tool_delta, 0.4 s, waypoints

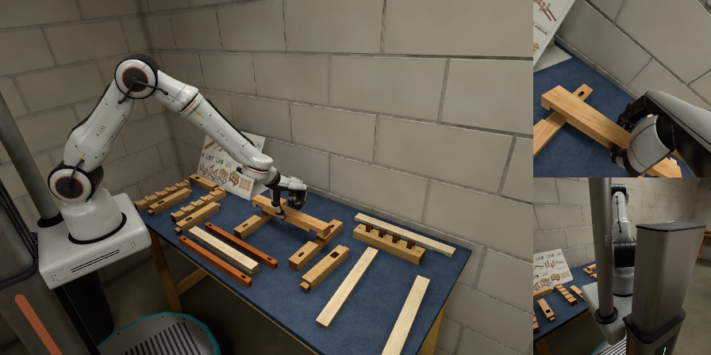R 10 699 1008, 2 100 -1, 71 0 70, 34, tips 22 39 176, 34 94 178, 8 94 177, -14 61 80, -31 59 72. Base. Camera 804, -5 47 88, 100 10 0

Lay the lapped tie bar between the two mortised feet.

R511502528500502495485t503532489i498482495m499484494r500500500l501500500
